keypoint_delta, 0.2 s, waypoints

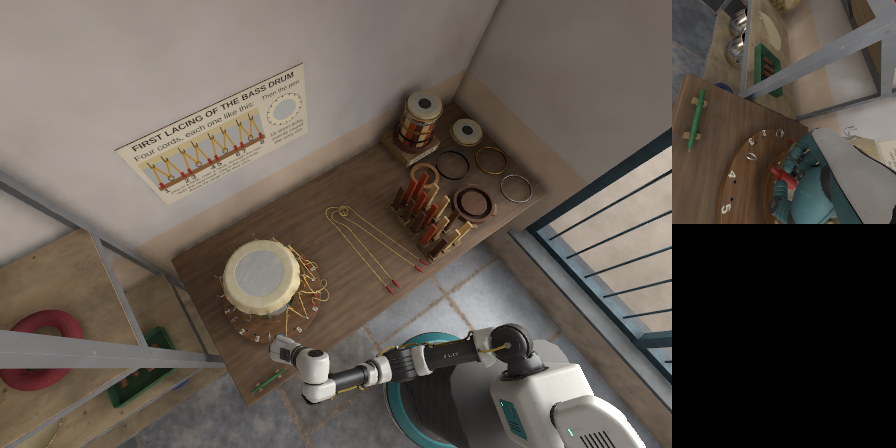R -125 1204 69, 2 92 38, -100 0 4, 3, tips 19 33 107, 19 57 107, 7 45 62, -10 43 56, -22 42 51. Base. Camera 1405, 3 92 38, 100 -3 0

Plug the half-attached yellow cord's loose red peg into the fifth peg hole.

R500540476496481534505481534t500508496i502490494m500500500r500500500l500500500 B500500500
